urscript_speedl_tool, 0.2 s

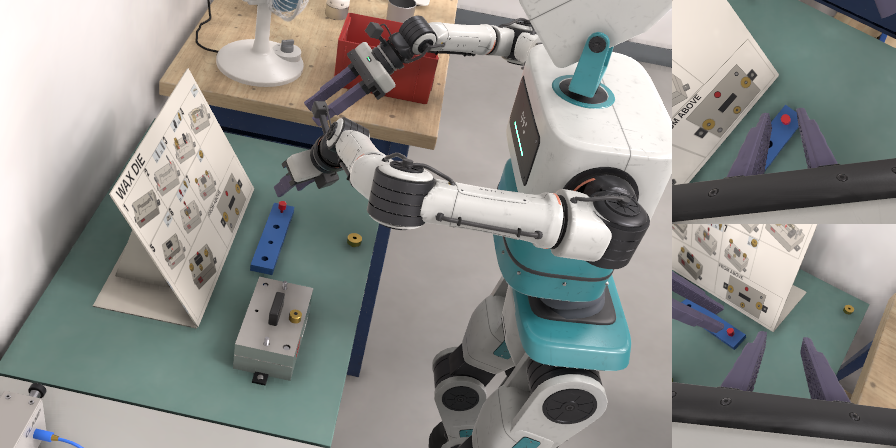R 81 975 1554, -73 64 -24, -31 0 95, 48. L 41 1056 1396, -34 81 48, 82 0 57, 36. Base. Camera 1150, 8 63 77, 99 -13 0

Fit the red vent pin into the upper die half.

speedl(in_tool([0.000, 0.000, 0.000, 0.00, 0.00, 0.00]), a=5) # right
rq_move(160) # right
speedl(in_tool([-0.032, -0.001, 0.102, 0.00, 0.00, 0.00]), a=5) # left
rq_move(184) # left
set_base([0.000, 0.000, 0.00])
